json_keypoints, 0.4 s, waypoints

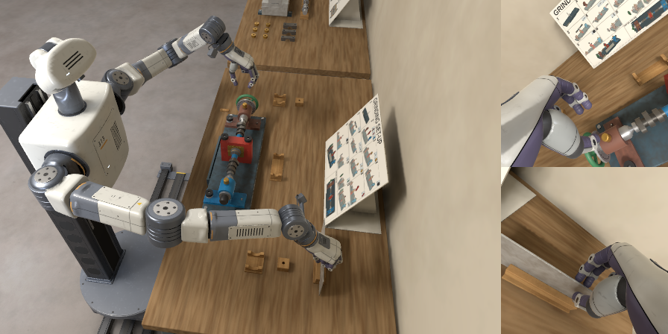R 819 -211 90, 0 0 -100, 100 0 0, 13, tips 15 33 124, 23 62 125, 6 62 125, -10 40 66, -21 39 60. L 490 383 263, 0 0 -100, -100 0 0, 38, tips 15 -20 125, 24 -73 125, 6 -73 125, -10 -40 66, -21 -39 59. Base. Camera 693 -831 1145, -10 67 -74, 99 14 0
{"right": {"points": [818.9, -210.7, 210.4, 802.4, -210.8, 90.4, 835.8, -210.9, 90.4], "thumb": [15.3, 33.4, 124.4], "index": [23.3, 61.9, 125.1], "middle": [6.0, 61.7, 125.0], "ring": [-9.8, 40.0, 66.3], "little": [-21.4, 39.1, 60.2]}, "left": {"points": [489.3, 383.6, 382.9, 460.7, 382.9, 262.9, 518.5, 383.2, 263.0], "thumb": [14.6, -20.3, 124.7], "index": [23.9, -72.8, 125.1], "middle": [6.1, -73.4, 125.5], "ring": [-9.9, -40.2, 65.7], "little": [-21.1, -38.9, 59.4]}, "base": [0.0, 0.0, 0.000]}

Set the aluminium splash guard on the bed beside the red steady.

{"right": {"points": [818.9, -210.7, 210.5, 808.5, -210.9, 90.5, 829.6, -210.9, 90.6], "thumb": [15.4, 41.0, 124.5], "index": [23.4, 55.5, 125.2], "middle": [6.0, 55.3, 125.0], "little": [-20.7, 39.0, 59.3]}, "left": {"thumb": [14.5, -20.3, 124.7], "index": [23.9, -73.2, 125.1], "middle": [5.6, -73.9, 125.5], "ring": [-9.9, -40.1, 65.7], "little": [-21.4, -39.6, 58.7]}, "base": [0.0, 0.1, 0.000]}
